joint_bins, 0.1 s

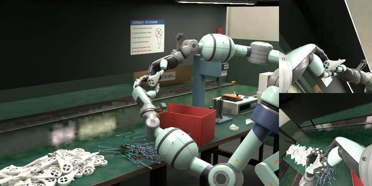R joints 98 -3 -87 59 -80 44 -107, 603 264 273, -32 75 -58, 95 22 -24, 2, tips 15 34 124, 16 59 125, 6 44 74, -10 40 66. L joints 17 22 8 97 137 -32 -17, 597 283 265, 32 -87 38, -75 -48 -46, 33, tips 15 -19 124, 24 -67 126, 7 -67 125, -10 -43 56. Torso joints 276. Camera -509 1371 539, 72 -67 -20, -68 -73 0

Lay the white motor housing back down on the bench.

128 128 128 128 128 128 128 13 128 128 128 127 129 129 128 128 128 128 128 128 128 128 128 128 128 128 128 48 128 128 128 128 128 128 128 128 128 128 128 128 128
